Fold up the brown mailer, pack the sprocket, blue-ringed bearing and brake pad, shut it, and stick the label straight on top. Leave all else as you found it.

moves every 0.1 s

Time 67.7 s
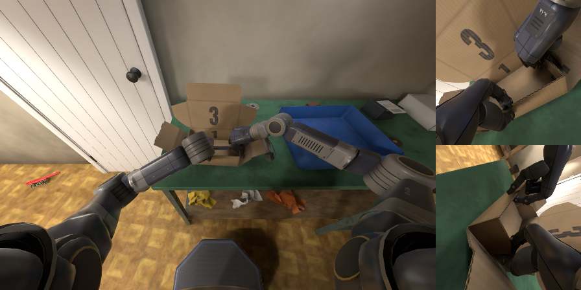C550 R520632356499590543400500498000t516539624i523552625m507550624r490543556l478541551e606583289 L489627334500600501502501400000t514460623i522448624m507447623r490458556l478458551e422612290 E500550

L499508504499503500500
Rt506527487m498486492 L499508504499502500500
Li499508496r500499500
Rm498487493
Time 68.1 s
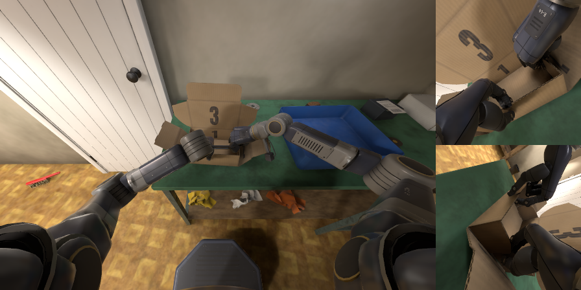C550 R520632356499590543400500498000t516539624i523552625m505549624r490543556l478541551e606583289 L489627335501600500500500400000t514460623i522448624m507447623r490458556l478458551e421612290 E500550

Rm500490494
hold
Rt505526488m498486492
R499502499502501499500
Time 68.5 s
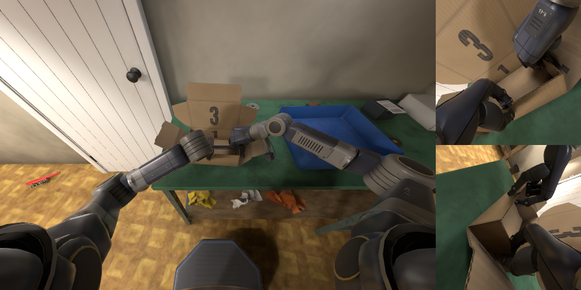C550 R520632356499590543400500499000t516539624i523552625m506550624r490543556l478541551e606583289 L489627335501600500500500400000t514460623i522448623m507447623r490457556l478458551e421612290 E500550

R499502498506502499500
R500502498512503500500m500490494
R500503498516504500500
R500503497519504499500
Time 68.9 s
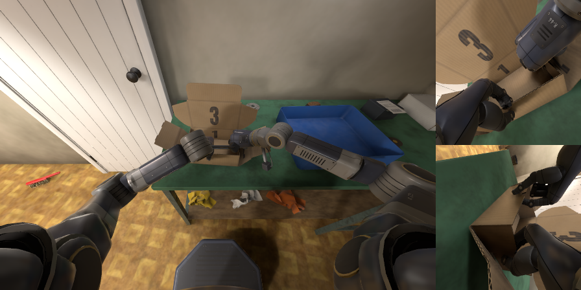C550 R520633355502580560400500503000t516539624i523552625m506551625r490543556l478541551e608585285 L489627335501600500500500400000t514460623i522448623m507447623r490457556l478458551e421612289 E500550

R499504497520503499500m499488493
R499504497520502499500
R499504498518501499500i498489495m498485491
R499504498514501499500t504525488m496483489
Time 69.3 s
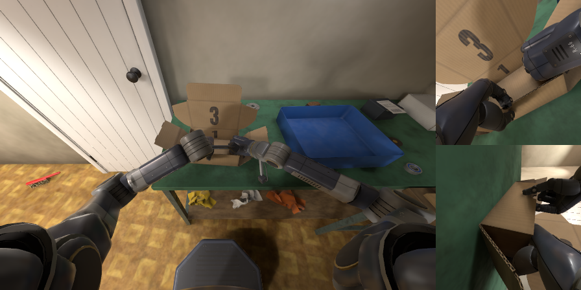C550 R520633355505561579400500506000t516539624i523551625m507551625r490543556l478541551e608599275 L489627335501600500500500400000t514460623i522448623m507447623r490457556l478458551e421612290 E500550

R500503499510501499500m497484490
Ri498490496m499487492
hold
hold
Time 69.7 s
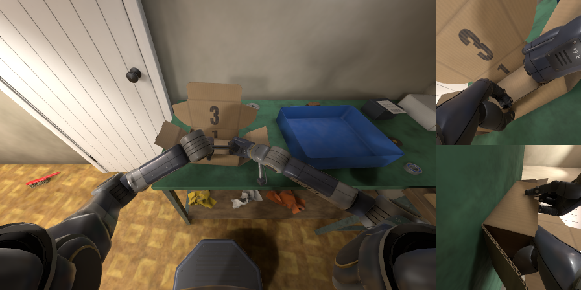C550 R520633355505558582400500507000t516539624i524552625m506551625r490543556l478541551e607603271 L489627335501600500500500400000t514460623i522448623m507447623r490457556l478458551e421612290 E500550

hold
Lt502487495i499504498m499504498
Lt500501500i500501500m500501500
Lt500501500i500499500m500499500
Lt500502500i500497500m500497500
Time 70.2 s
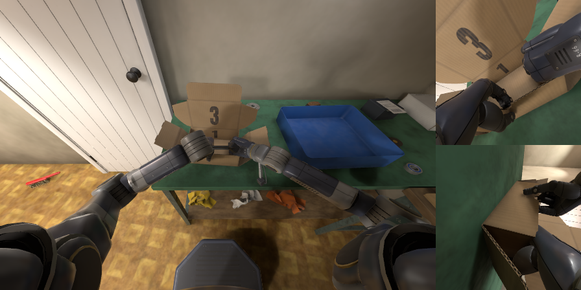C550 R519633355505558582400500506000t516539624i524552625m506551625r490543556l478541551e607603271 L489629335500600499500499400001t513463624i522448624m507447623r490457556l478458551e421612289 E500550

Lt500502499i500495500m500495500
Rt502525489i498490496 Lt501507500i501490501m500491501r500501502l500501501
Lt501513501i501487502m500488502r500501504l500500503
Lt501511501i501489502m500490502l501502505
